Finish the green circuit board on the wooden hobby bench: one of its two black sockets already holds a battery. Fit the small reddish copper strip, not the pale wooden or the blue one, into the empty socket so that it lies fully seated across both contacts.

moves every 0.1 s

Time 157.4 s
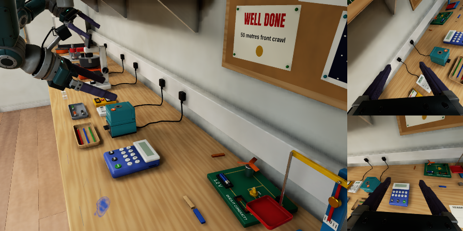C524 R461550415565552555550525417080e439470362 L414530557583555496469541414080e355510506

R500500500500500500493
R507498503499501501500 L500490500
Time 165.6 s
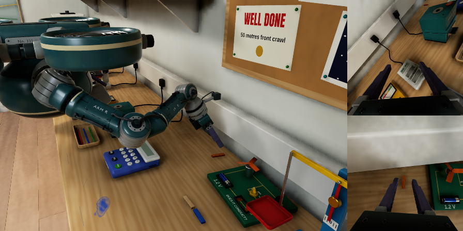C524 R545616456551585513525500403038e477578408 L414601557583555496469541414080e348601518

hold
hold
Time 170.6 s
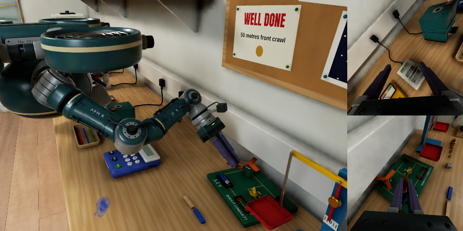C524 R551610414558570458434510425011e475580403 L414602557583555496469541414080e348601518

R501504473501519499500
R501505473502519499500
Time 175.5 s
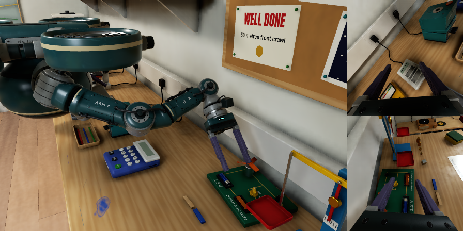C524 R548602400532571438406514468058e480571413 L414602557583555496469541414080e348601518

hold
hold
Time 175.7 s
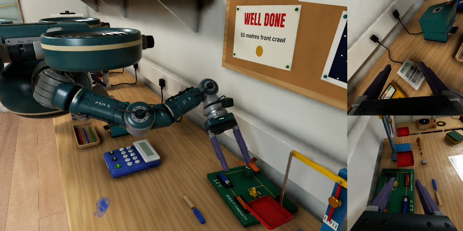C524 R548602400532571438406514468058e480571413 L414602557583555496469541414080e348601518

hold
hold
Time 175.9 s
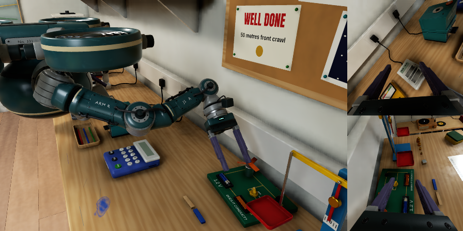C524 R548602400532571438406514468058e480571413 L414602557583555496469541414080e348601518

hold
hold
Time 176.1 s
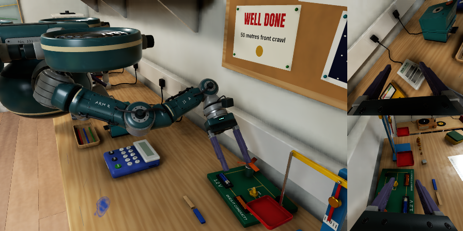C524 R548602400532571438406514468058e480571413 L414602557583555496469541414080e348601518

done
